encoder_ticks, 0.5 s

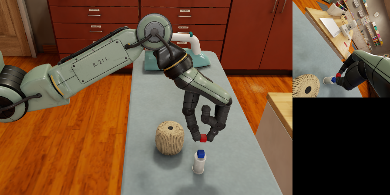R joints 36 13 104 -23 -82 1, 488 -394 967, -25 -23 -94, 68 -73 0, 3, tips 19 40 148, 21 71 151, 8 54 78, -14 50 69. Torso joints 739. Camera 76 -612 1389, 58 57 -58, 71 -70 1
2453,2201,3228,1787,1111,2057,3,19,40,148,21,71,151,8,54,78,-14,50,69,739

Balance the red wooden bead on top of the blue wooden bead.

2473,2191,3225,1794,1128,2047,0,20,45,148,22,66,149,8,53,81,-14,50,71,739
